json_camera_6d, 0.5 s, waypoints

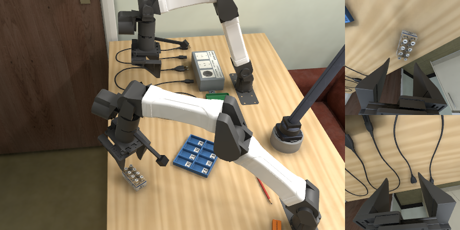R -54 -166 1273, -8 75 66, 9 67 -74, 75. L -120 137 1021, -22 60 77, -72 44 -54, 62. Camera 869, 1 -73 -68
{"right": {"position": [-0.054, -0.166, 1.273], "rotation": [0.993, -0.004, 0.117, 0.089, 0.666, -0.741], "gripper": 0.075}, "left": {"position": [-0.120, 0.137, 1.021], "rotation": [0.662, 0.671, -0.334, -0.717, 0.438, -0.542], "gripper": 0.062}}

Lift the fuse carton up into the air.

{"right": {"position": [-0.054, -0.166, 1.273], "rotation": [0.993, -0.004, 0.117, 0.090, 0.666, -0.741], "gripper": 0.075}, "left": {"position": [-0.129, 0.168, 1.066], "rotation": [0.574, 0.650, -0.497, -0.791, 0.283, -0.543], "gripper": 0.058}}
